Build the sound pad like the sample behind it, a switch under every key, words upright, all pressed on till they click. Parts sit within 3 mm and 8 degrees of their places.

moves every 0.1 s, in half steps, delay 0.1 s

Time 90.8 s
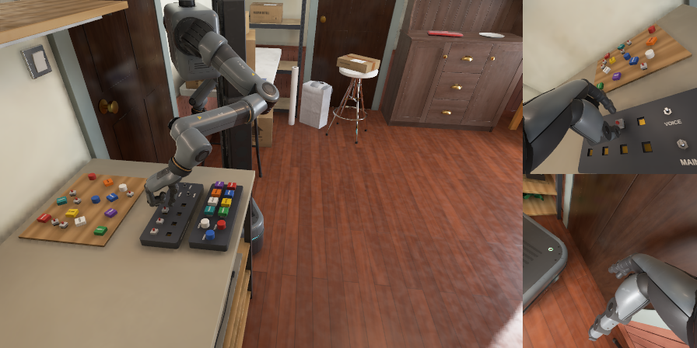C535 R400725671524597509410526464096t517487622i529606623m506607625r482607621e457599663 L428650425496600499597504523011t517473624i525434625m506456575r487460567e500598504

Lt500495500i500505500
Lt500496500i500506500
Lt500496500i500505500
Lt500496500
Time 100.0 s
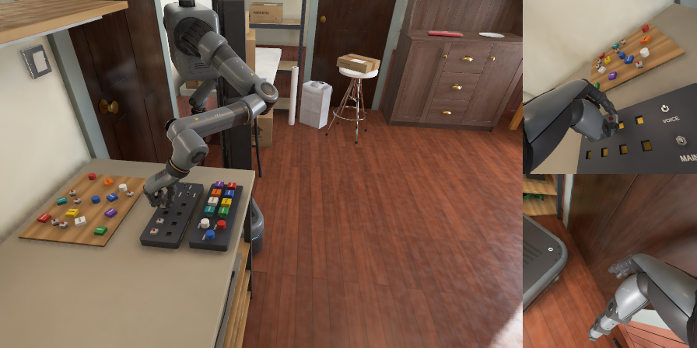C535 R400725671524597509410526464096t517487622i529606623m506607625r482607621e458599663 L427652426497600500598502519004t517468624i525440624m506455564r486457556e500598503

L504510499500498510500
L502506500
L502506500
L500504500
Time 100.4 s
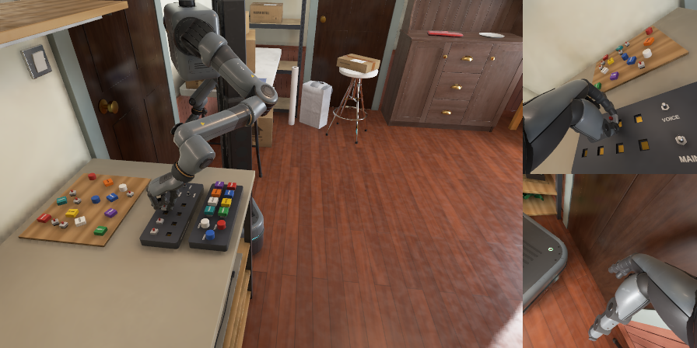C535 R400725671524597509410526464096t517487622i529606623m506607625r482607621e457599663 L428654426492600500598508521004t517468624i525440624m506455564r486457556e499600504

hold
hold
hold
L500504500500506500500
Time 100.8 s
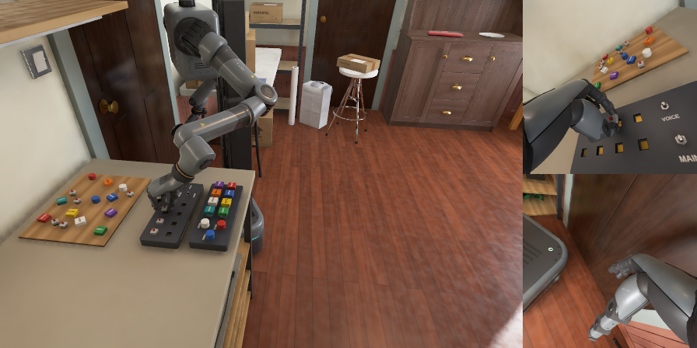C535 R400725671524597509410526464096t517487622i529606623m506607625r482607621e457599663 L428654426492600500598508521004t517468624i525440624m506455564r486457556e499600504

L500508498500510498500
L500508498
L500506500500502500500
hold
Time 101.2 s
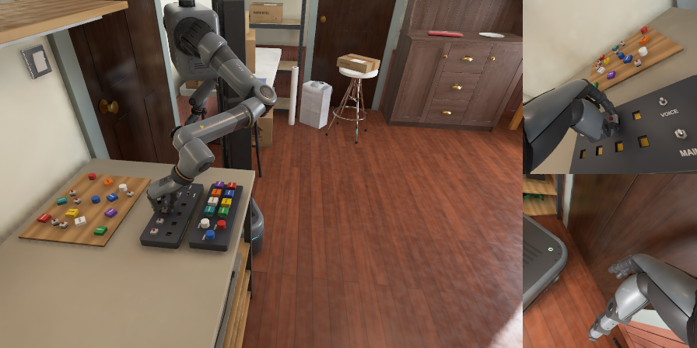C535 R400725671524597509410526464096t517487622i529606623m506607625r482607621e457599663 L428656425492600500598507516004t517468624i525440624m506455564r486457556e498600503

hold
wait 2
Lt501494499i500505499
Lt499500500i500501500
Lt500501500i500499500
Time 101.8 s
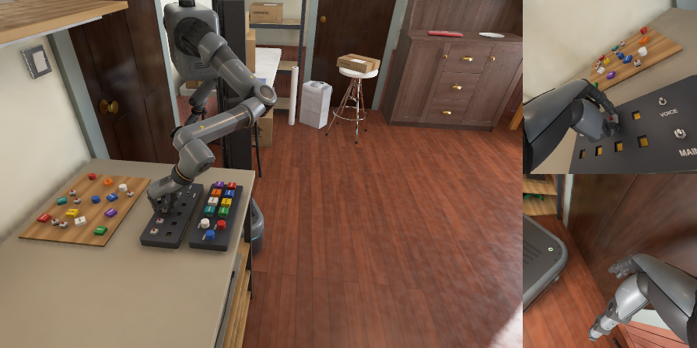C535 R400725671524597509410526464096t517487622i529606623m506607625r482607621e457599663 L428656425492600500598508516004t517468624i525440625m506455564r486457556e498600503

Lt500502500i500499500
Lt500503500i500498500
Lt500503500i500498500
Lt500505500i500496499
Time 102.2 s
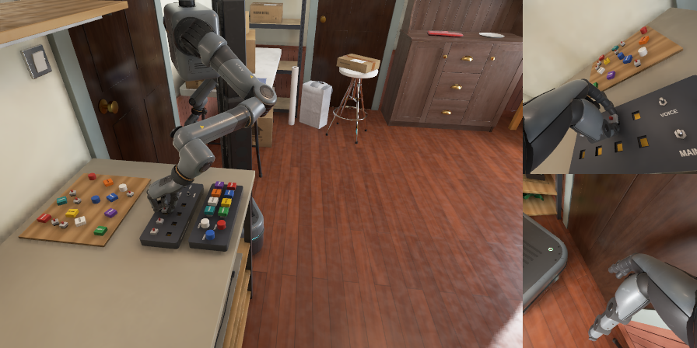C535 R400725671524597509410526464096t517487622i529606623m506607625r482607621e457599663 L428656425492600500598508516007t516469624i525437625m506455564r486457556e498600503

Lt500505500i500498500
Lt501505500i500499500
Lt501504500
L498494500500496498500t501504500
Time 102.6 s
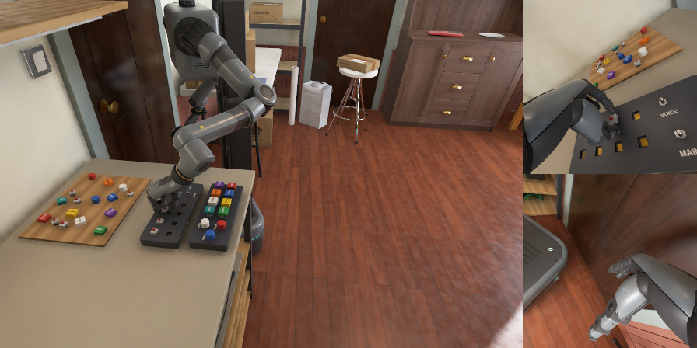C535 R400725671524597509410526464096t517487622i529606623m506607625r482607621e458599663 L428656425492600500598508516012t517473623i525435625m506455564r486457556e498600503

L498480500499488494500
L498472500497488495500t500501500m500501503r500501503
L499474502t500498500i500499500m500500506r500502506
L499482502500498500500m500500506r500503506
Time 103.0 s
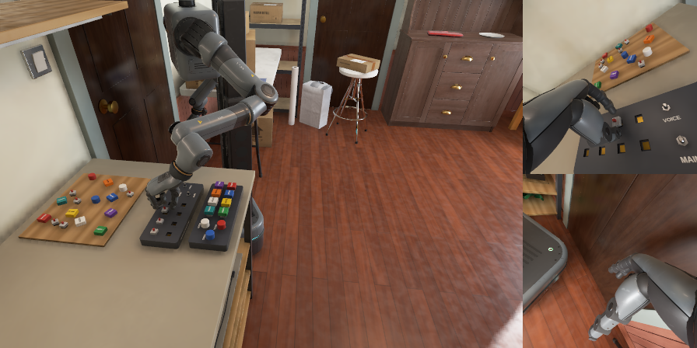C535 R400725671524597509410526464096t517487622i529606623m506607625r482607621e457599663 L428652425495600499597505522014t517476623i525435625m506456565r487458558e500598504

Lm500500506r500502507
Lm500500505
Lm500501505
Lr500500502
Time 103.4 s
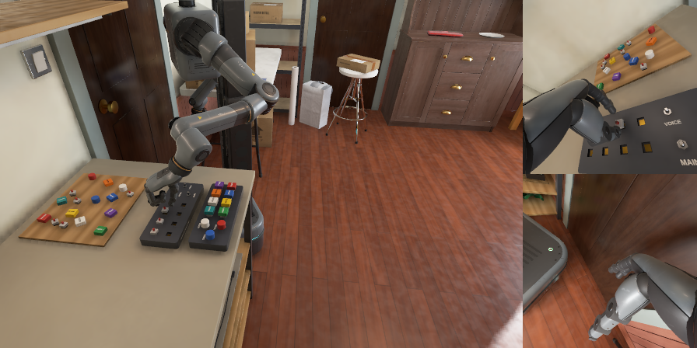C535 R400725671524597509410526464096t517487622i529606623m506607625r482607621e457599663 L428650426495600499597505523013t517474623i525434625m506456572r487460565e500598504

Lt500495500i500504500
hold
Li500504500
Lt500496500i500504500
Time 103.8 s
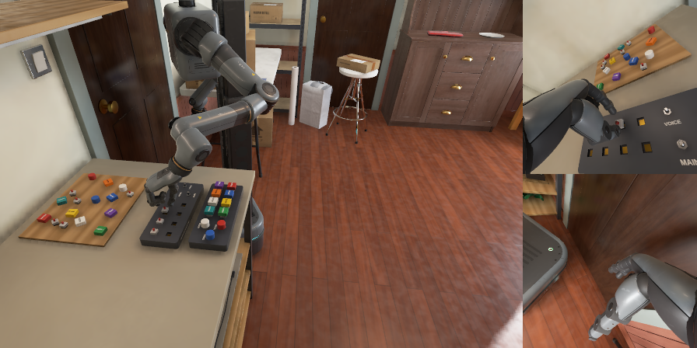C535 R400725671524597509410526464096t517487622i529606623m506607625r482607621e457599663 L428650426495600499597505523007t517470624i525438625m506457575r487460567e500598504

Lt499496500i499504500
Li499505500
Lt500496500
Lt501497499i500503499m500500499r500500499
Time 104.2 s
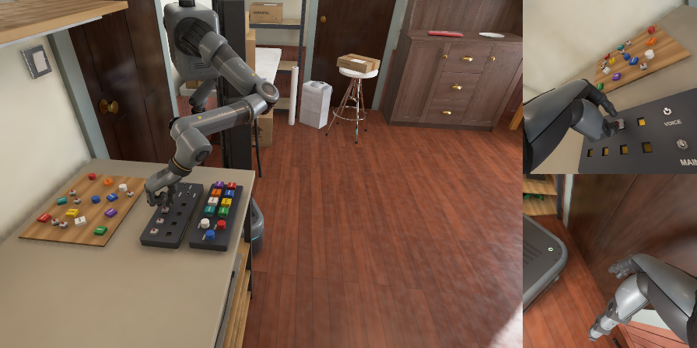C535 R400725671524597509410526464096t517487622i529606623m506607625r482607621e457599663 L428650426495600499597505523000t517466624i524442625m506457575r487460567e500598504

Lt500499500i500501500m500499500r500499500
Lt500499499i500502499
L500502498t500498499i500503499m500500498r500500498
L500510498t500499500i500500501m500500501r500500501
L500516498500498500500t500499500i500501500m500501500r500501500
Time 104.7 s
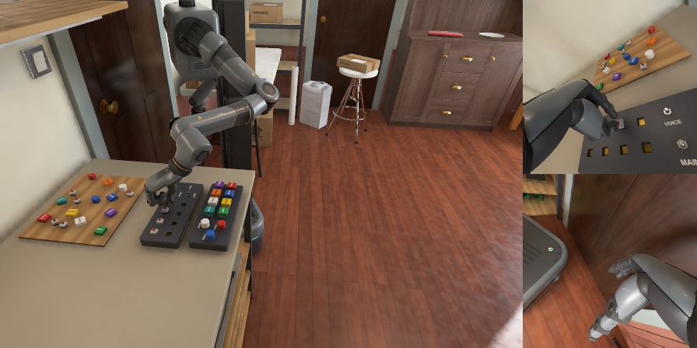C535 R400725671524597509410526464096t517487622i529606623m506607625r482607621e457599663 L428651425495600499597505523000t517463622i524446624m506456574r487460566e500598504

L500518500t500499500i500501500m500500498r500500498
L502520500500498500500t500501501i500499500m500500501r500500501
L502522500m500500501r500500501
L502526501i500498501
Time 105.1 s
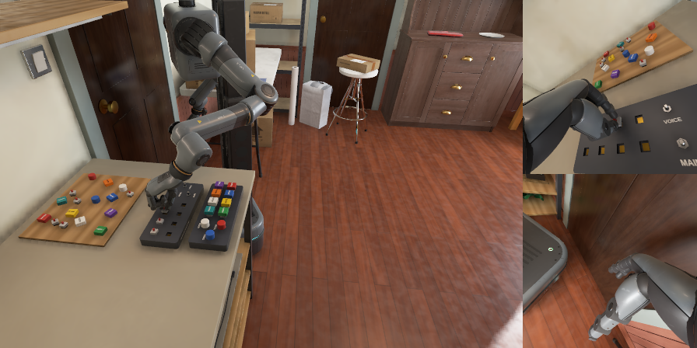C535 R400725671524597509410526464096t517487622i529606623m506607625r482607621e457599663 L428654425495600498597505524000t517463623i524445624m506456574r487460566e499599504

L505534503t500501501
L506536501i500498501
L506538501
L506540501503500497500i500497501
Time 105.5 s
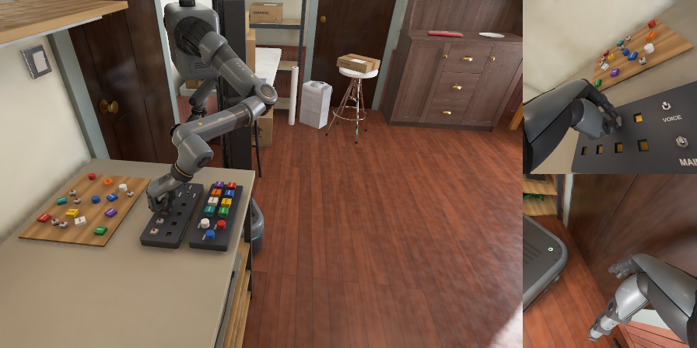C535 R400725672524597509410526464096t517487622i529606623m506607625r482607621e457599663 L428655425494600497597506524000t516462623i524445625m506456575r487460567e499600504

L506542501
L506532501
L502516500t501503501
L500502500
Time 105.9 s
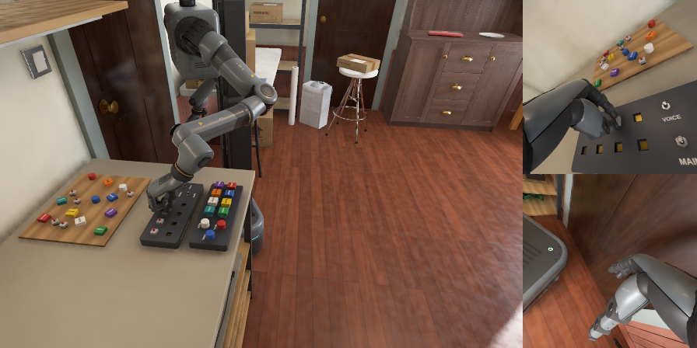C535 R400725672524597509410526464096t517487622i529606623m506607625r482607621e457599663 L428655425495600498597506524000t516462623i524444625m506456575r487460567e499600504

L498492500i500497500
L498488500
L498490500i500499500
Lt500499500i500501500
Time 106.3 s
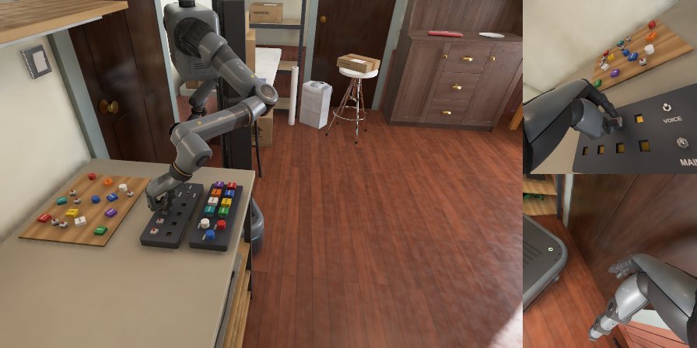C535 R400725671524597509410526464096t517487622i529606623m506607625r482607621e458599663 L428654425496600499597504524000t517465624i525442625m506456575r487460567e500599504

Li500502500
L500500500
L500492500t499505500i500496500
L500480500t499511500i501490500
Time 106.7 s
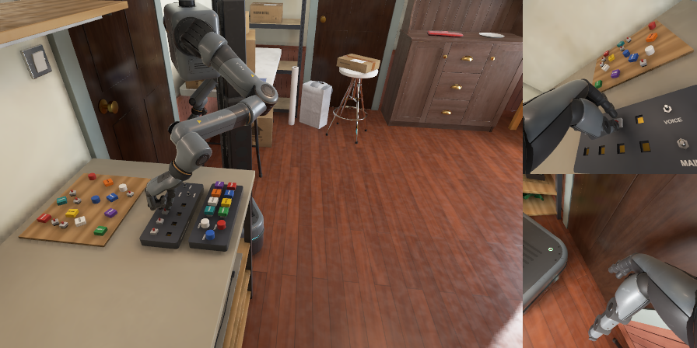C535 R400725671524597509410526464096t517487622i529606623m506607625r482607621e458599663 L428653425496600499597504524000t517464624i524443625m506456575r487460567e500599504

L484466504t500511499i501490500
L457456510
L431458514500502498500
L412468519500504498500t500501500
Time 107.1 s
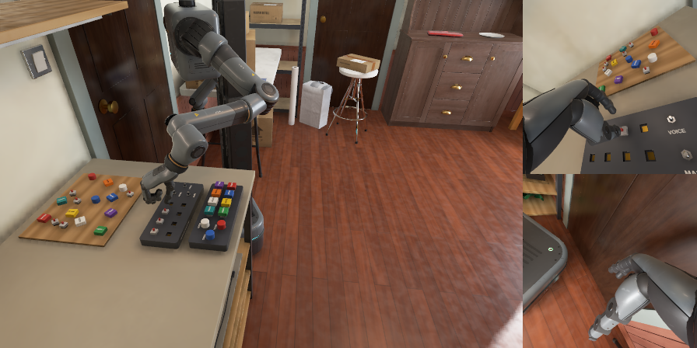C535 R400725671524597509410526464096t517487622i529606623m506607625r482607621e458599663 L422645426496600499597504524014t517475623i525433625m506456575r487460567e499598501

L402480521501504498500e471500456
L398486520502504500500
L398492520500504500500
L398496522
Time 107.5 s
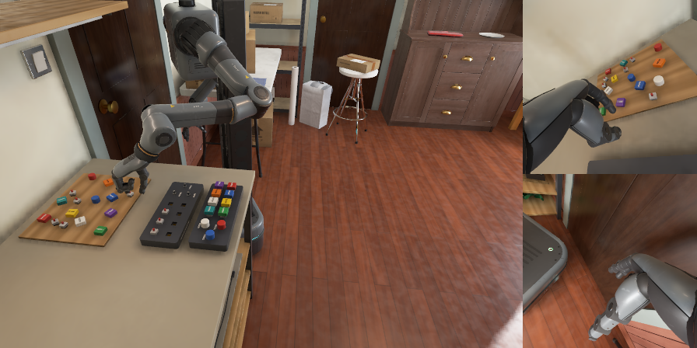C535 R400725671524597509410526464096t517487622i529606623m506607625r482607621e457599663 L400641431497600500598503521014t517475624i525433625m506456575r487460567e491599491

L398500522500504498500
L398504520
L398508520500504500500
L400514520
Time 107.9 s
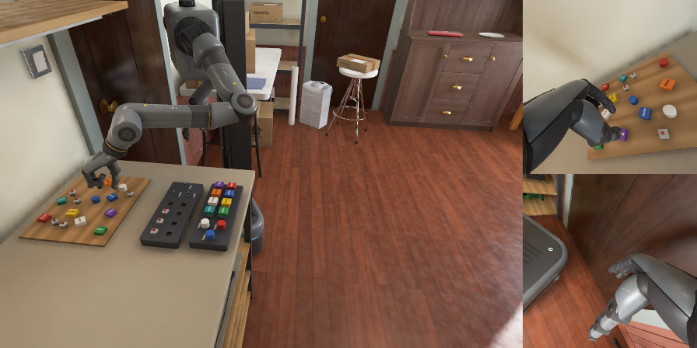C535 R400725671524597509410526464096t517487622i529606623m506607625r482607621e457599663 L378642435499600500598501518014t517475624i525433625m506456575r487460567e477601481

L404518521500502500500
L410524519500504500500
L424530516
L443534512500502500500
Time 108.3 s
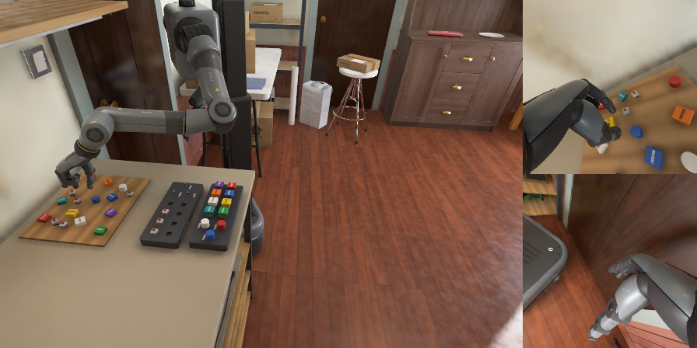C535 R400725671524597509410526464096t517487622i529606623m506607625r482607621e457599663 L358646439500600500599500516014t517475624i525433625m506456575r487460567e462605477

L465532508
L484526504
L496518501
hold
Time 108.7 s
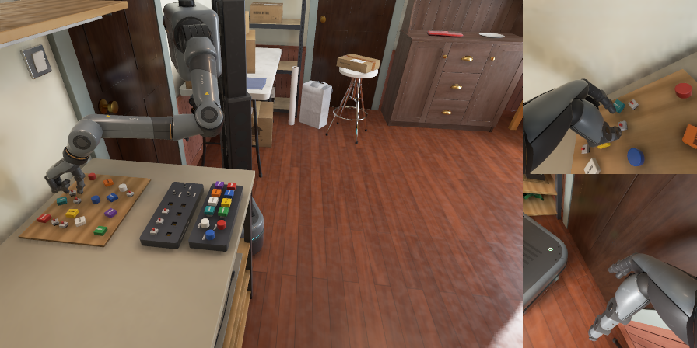C535 R400725671524597509410526464096t517487622i529606623m506607625r482607621e457599663 L351653441500600500599500515014t517475624i525433625m506456575r487460567e457607477

hold
hold
L500512498
L500524498500502500500
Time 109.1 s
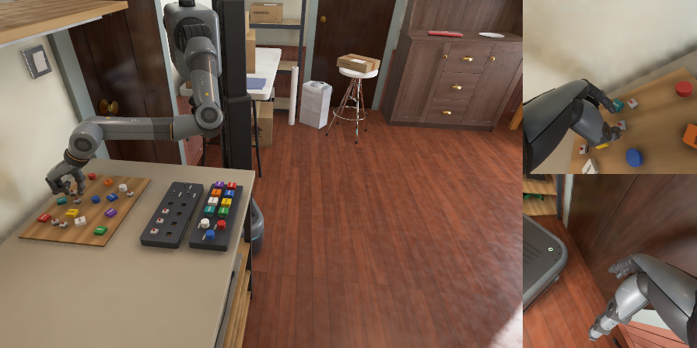C535 R400725671524597509410526464096t517487622i529606623m506607625r482607621e457599663 L351654441500600500599500515014t517475624i525433625m506456575r487460567e457607477

L500528498
L500528500
L500522500
L500514500
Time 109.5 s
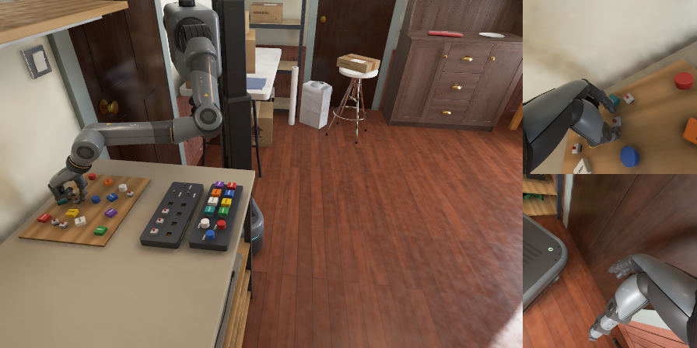C535 R400725671524597509410526464096t517487622i529606623m506607625r482607621e457599663 L351660441500600500599500514014t517475624i525433625m506456575r487460567e456609478

L500506500
hold
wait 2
Lt500494500i500506500
Lt500489500i499511500
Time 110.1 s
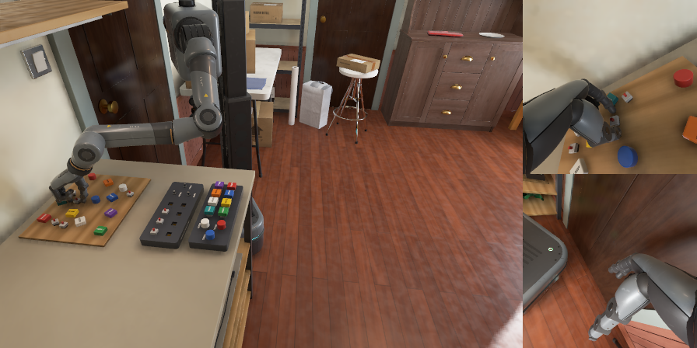C535 R400725671524597509410526464096t517487622i529606623m506607625r482607621e457599663 L351661441500600500599500514014t517475624i525433625m506456575r487460567e456609479

Lt500496499i500504499m500500499r500500499
Lt500499500i500502500m500499500r500499500
Lt500498499i499504498
Lt500493499i499509498m500500498r500500499
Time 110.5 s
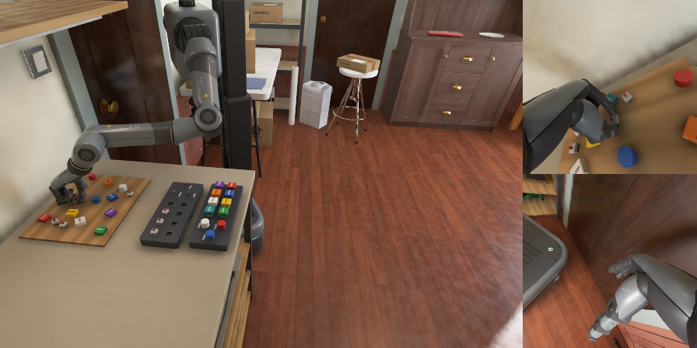C535 R400725671524597509410526464096t517487622i529606623m506607625r482607621e457599663 L351661441500600500599500514007t517470623i525438625m506456575r487460566e456609479

Lt501489497i499512496m500500497r500500497
Lt501489497
L500492500t502489497m500500497r500500497
L500478500m500500497r500500497
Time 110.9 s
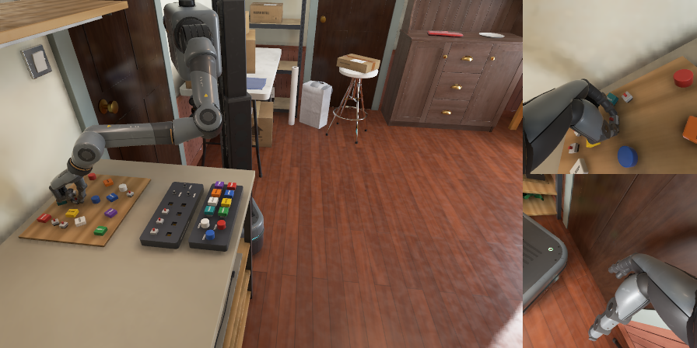C535 R400725671524597509410526464096t517487622i529606623m506607625r482607621e457599663 L351660441500600500599500514004t515468623i525441625m506456572r487459564e456609478

L512458499m500500497
L533438498m500500497r500500497
L559432498
L582442497500498500500m500500497r500500497
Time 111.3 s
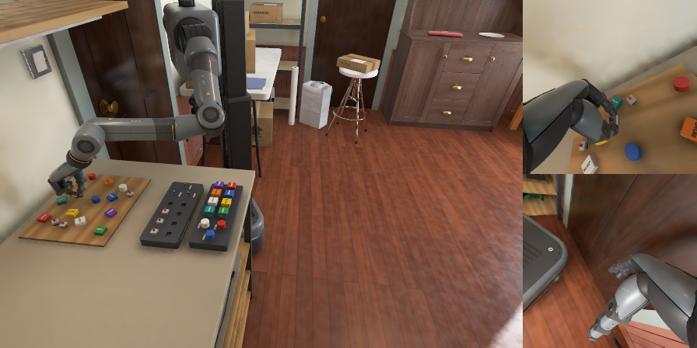C535 R400725671524597509410526464096t517487622i529606623m506607625r482607621e457599663 L356650440500600500599500514004t515468623i525441625m506456568r487459561e464605477

L598456495
L603470494502498500500e584480531
L607480493501498498500t503490498m500500497r500499498
L609488492500496498500
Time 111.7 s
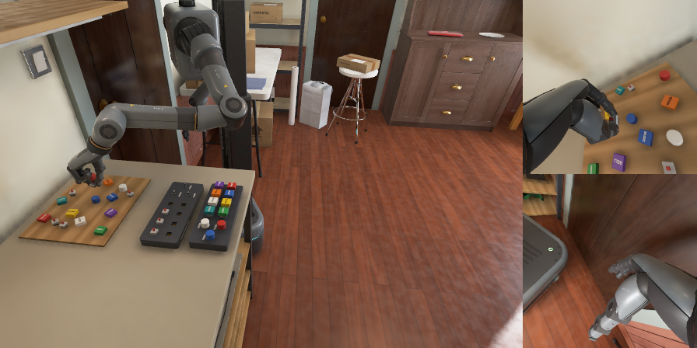C535 R400725671524597509410526464096t517487622i529606623m506607625r482607621e457599663 L377641439499600500599501516004t515468623i525441625m506456566r487459558e482600483

L609494492
L609500492502498500500t503490497m500499499r500499499
L609506492502496500500
L609512492
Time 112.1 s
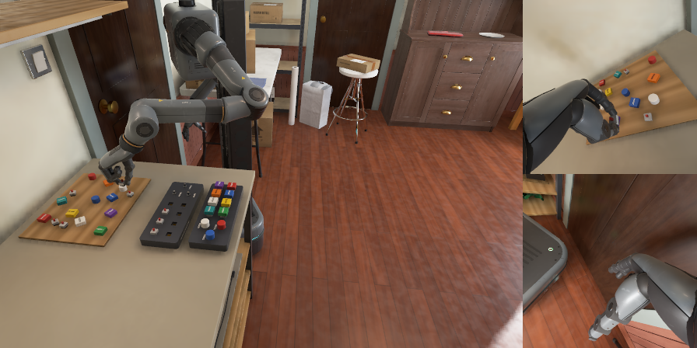C535 R400725671524597509410526464096t517487622i529606623m506607625r482607621e457599663 L400640437499600500598501518004t516468623i525441625m506455563r487458557e497596495

L607520493500498498500
L599528493500498498500
L581538493
L556546495502498500500
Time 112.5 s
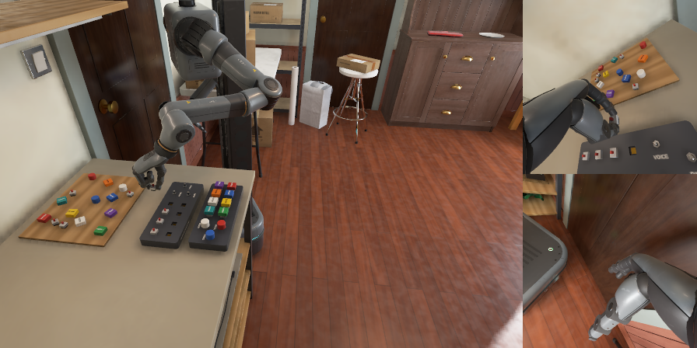C535 R400725671524597509410526464096t517487622i529606623m506607625r482607621e457599663 L423645436500600499598500520004t516468623i525441625m506455563r486458556e505594507

L532542496
L512534499
L502520500
L500508500
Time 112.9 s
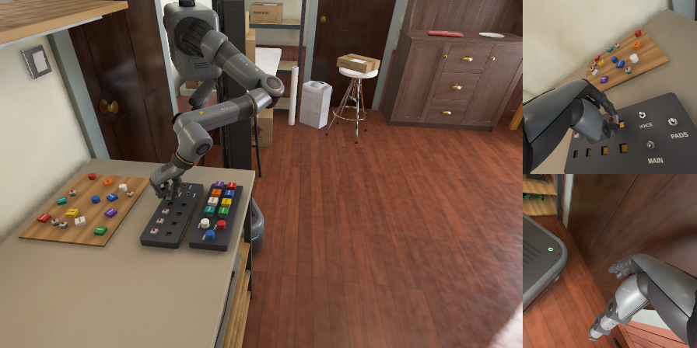C535 R400725671524597509410526464096t517487622i529606623m506607625r482607621e457599663 L429653436500600500598500521004t516468623i525441625m506455563r486458556e505595509

hold
hold
L500504500500498500500
L500510500
L500510500500498500500
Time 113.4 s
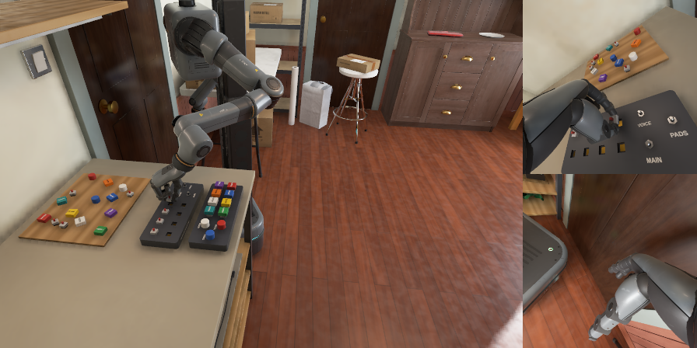C535 R400725671524597509410526464096t517487622i529606623m506607625r482607621e457599663 L429654436500600500598500522004t516468623i525441625m506455563r486458556e504595509

L500508500
hold
hold
hold
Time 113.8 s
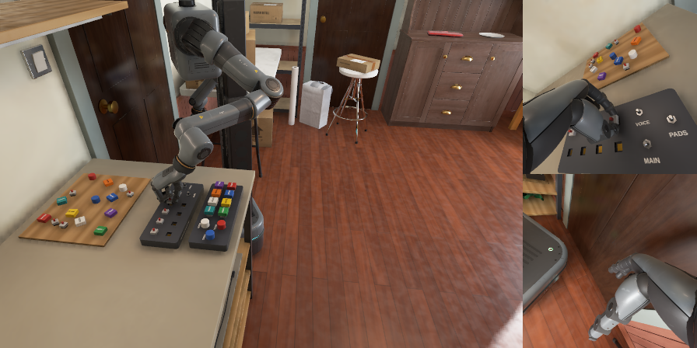C535 R400725671524597509410526464096t517487622i529606623m506607625r482607621e457599663 L429656436500600500597500522004t516468623i525441625m506455563r486458556e504596509

Lt502495499i500505499
Lt499500500i500501500
Lt500501500i500499500
Lt500502500i500499500
Lt500502500i500498500
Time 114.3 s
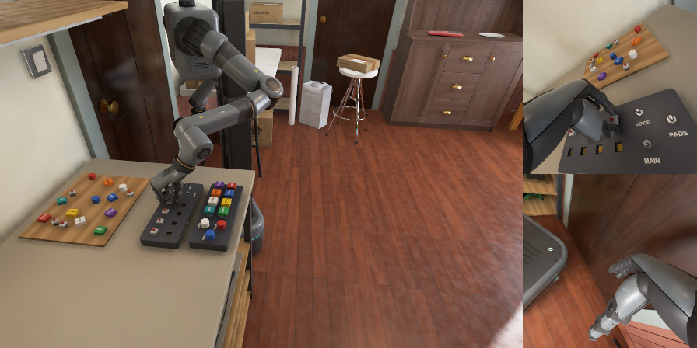C535 R400725671524597509410526464096t517487622i529606623m506607625r482607621e457599663 L429656436500600500597500522007t516470624i525439625m506455563r486458556e504596509

Lt500503500i500497500
Lt500503500i500496500
Li500496500m500501504r500501504
Lt501501500m500502507r500502506
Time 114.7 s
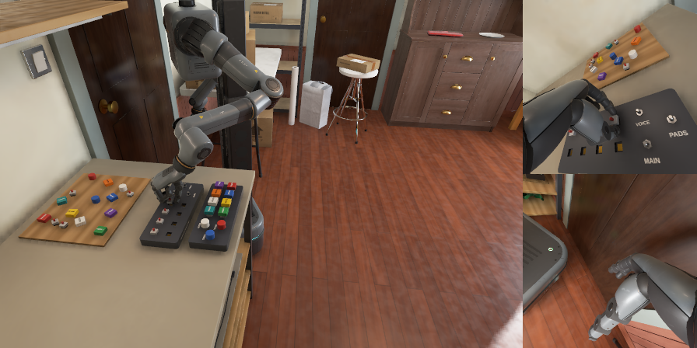C535 R400725671524597509410526464096t517487622i529606623m506607625r482607621e457599663 L429656436500600500597500522012t516473624i525436625m506455564r487458557e504596509

Lm500501508r500502508
L500494500499500502500m500500507
L500482502498498507500m500500505r500500504
L500474502498498507500
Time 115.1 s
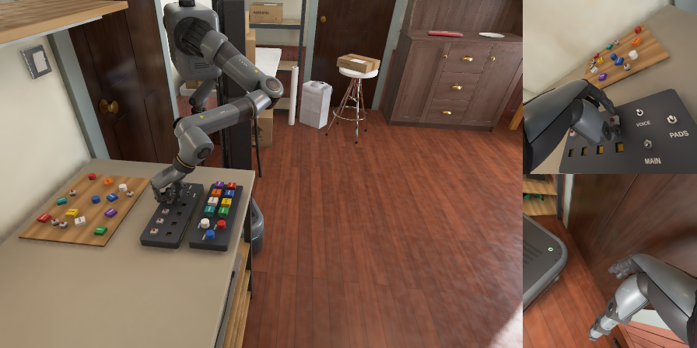C535 R400725671524597509410526464096t517487622i529606623m506607625r482607621e457599663 L429654436497600499597503523012t517473624i525434625m506456573r487460565e505596511

L500474500m500500502r500500502
L500484500
L500494500
hold
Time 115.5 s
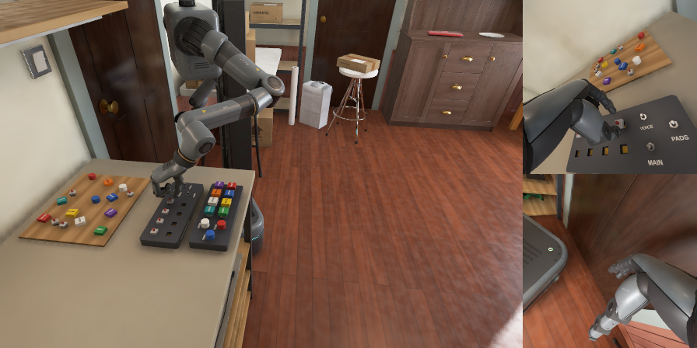C535 R400725671524597509410526464096t517487622i529606623m506607625r482607621e457599663 L429650436496600499597504523012t517473624i525434625m506456575r487460567e506595511

hold
Lt500495500i499506500
hold
Lt500495500i499506500
Lt500496500i499506499
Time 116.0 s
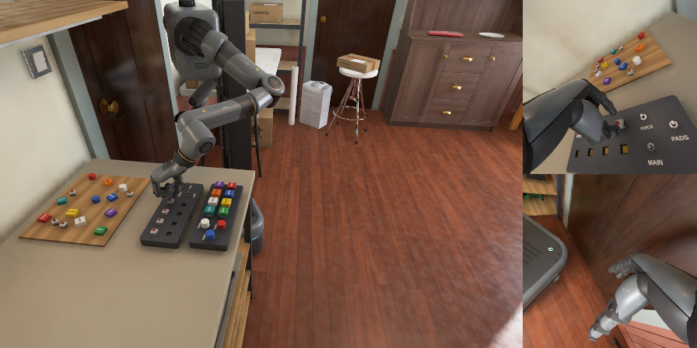C535 R400725671524597509410526464096t517487622i529606623m506607625r482607621e457599663 L429650436496600499597504523006t517470624i525439625m506456575r487460567e506595511

Lt500496500
Lt500496500i500503500
Lt500499499i500502499
Lt501497499i500504499m500500498r500500498
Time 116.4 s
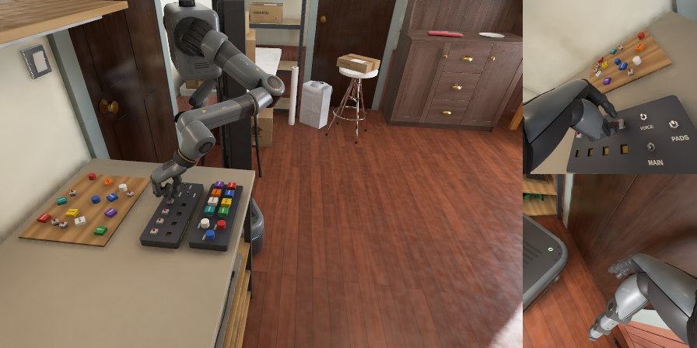C535 R400725671524597509410526464096t517487622i529606623m506607625r482607621e457599663 L429650436496600499597504523000t517465624i524444625m506456575r487460567e506595511

L500502498t500499500i500501500m500500501r500500501
L500508498t500497500i500503500m500500499r500500499
L500514500m500500497r500500498
L500518500500498500500t500500501i500498500m500500501r500500501
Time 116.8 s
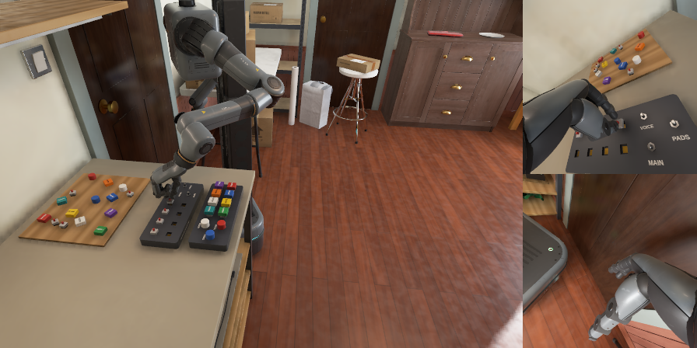C535 R400725671524597509410526464096t517487622i529606623m506607625r482607621e457599663 L429652435496600499597504523000t517463623i524447624m506456574r487460566e505595511

L500520500m500500501r500500501
L502522501i500496501
L502526501
L504534501
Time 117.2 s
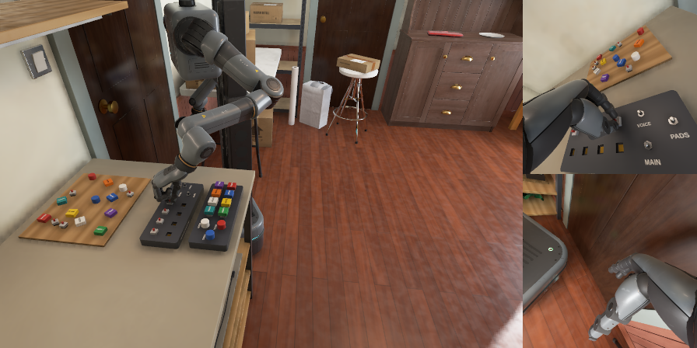C535 R400725671524597509410526464096t517487622i529606623m506607625r482607621e457599663 L429655436496600498597505524000t517463624i524444625m506456575r487460567e504597512

L506536501502498500500t500501500
L506536501
L504528501
L502512500t501502500
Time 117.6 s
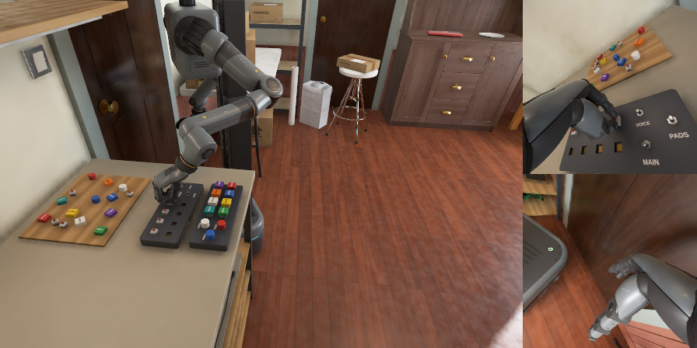C535 R400725672524597509410526464096t517487622i529606623m506607625r482607621e457599663 L429655436495600498597505525000t516463623i524444625m506456575r487460567e504597512

L500498500
L498488500i500499500
L498486500
hold
